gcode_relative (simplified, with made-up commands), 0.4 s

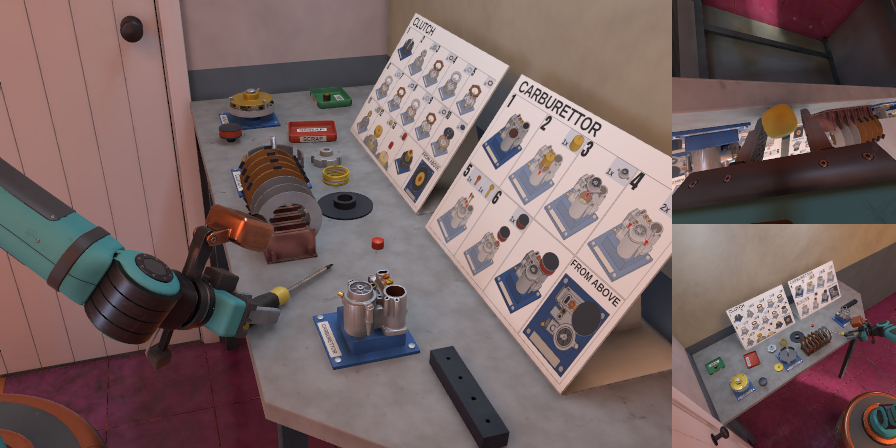R 573 -84 19, 64 52 -56, -63 78 0, 46. Camera 527 -830 581, 18 85 -50, 98 -21 0

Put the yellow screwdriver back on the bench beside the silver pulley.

G91 G1 X0.2 Y0.1 Z0.0 A-7.6 B13.2 C0.0 S46.0
